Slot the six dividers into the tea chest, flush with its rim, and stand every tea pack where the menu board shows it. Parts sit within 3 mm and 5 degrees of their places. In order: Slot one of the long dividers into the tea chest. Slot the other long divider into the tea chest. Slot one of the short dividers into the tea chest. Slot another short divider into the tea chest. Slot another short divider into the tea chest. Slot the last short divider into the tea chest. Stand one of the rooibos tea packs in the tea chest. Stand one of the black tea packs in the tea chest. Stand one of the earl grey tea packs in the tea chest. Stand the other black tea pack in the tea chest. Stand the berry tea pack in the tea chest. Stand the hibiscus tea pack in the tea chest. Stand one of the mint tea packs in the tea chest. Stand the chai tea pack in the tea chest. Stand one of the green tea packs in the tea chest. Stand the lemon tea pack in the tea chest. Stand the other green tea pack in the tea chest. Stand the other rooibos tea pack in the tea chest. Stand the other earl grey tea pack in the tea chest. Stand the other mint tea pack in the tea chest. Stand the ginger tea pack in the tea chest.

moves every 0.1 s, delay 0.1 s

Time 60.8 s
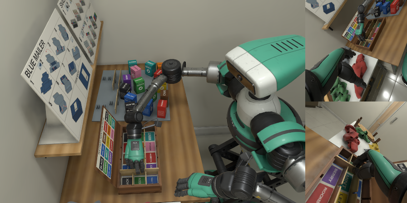C543 R485739403502598481505481402000t515541623i524553625m506553625r490543556l478542550e523688507 L535693349499600500585501447096t515512623i521394624m504394625r487393622l472396602e629675310

R500505500
R500505500
R501506501
R500504500
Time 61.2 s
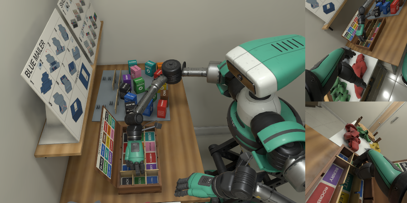C543 R485741403501598481505481402000t515541623i524553625m506553625r490543556l478542550e523688507 L535693349499600500585501447096t515512623i521394624m504394625r487393622l472396602e629675310

R500502500
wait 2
Rt503534481i495481490m498481488
R500500500t501511496i498494498m499494497
Rt500499500i500501500m500501500
